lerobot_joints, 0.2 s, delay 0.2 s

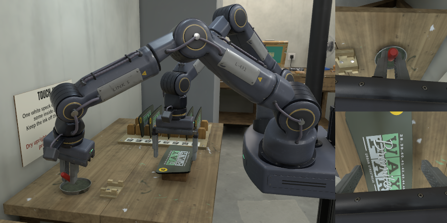R joints -52 61 -7 81 -9 54 145, 392 168 48, 0 0 -100, 100 -1 0, 110. L joints 7 54 -38 56 35 66 46, 622 400 60, 22 -26 -94, 97 0 22, 12. Torso joints 471. Base. Camera 226 1068 415, 20 -95 -24, -98 -20 -1
{"right_j1.pos": -52.0, "right_j2.pos": 60.9, "right_j3.pos": -6.6, "right_j4.pos": 80.7, "right_j5.pos": -9.5, "right_j6.pos": 53.6, "right_j7.pos": 144.9, "right_grip.pos": 100, "left_j1.pos": 6.8, "left_j2.pos": 54.0, "left_j3.pos": -38.0, "left_j4.pos": 56.3, "left_j5.pos": 35.2, "left_j6.pos": 65.6, "left_j7.pos": 46.0, "left_grip.pos": 10, "t1.pos": 470.6, "forward.pos": 0.0, "left.pos": 0.0, "turn_left.pos": 0.0}

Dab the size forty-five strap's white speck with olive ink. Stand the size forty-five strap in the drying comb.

{"right_j1.pos": -49.4, "right_j2.pos": 62.5, "right_j3.pos": -5.8, "right_j4.pos": 76.4, "right_j5.pos": -10.6, "right_j6.pos": 55.8, "right_j7.pos": 143.4, "right_grip.pos": 100, "left_j1.pos": 7.0, "left_j2.pos": 54.4, "left_j3.pos": -37.8, "left_j4.pos": 56.5, "left_j5.pos": 35.4, "left_j6.pos": 64.9, "left_j7.pos": 45.6, "left_grip.pos": 0, "t1.pos": 471.2, "forward.pos": 0.0, "left.pos": 0.0, "turn_left.pos": 0.0}
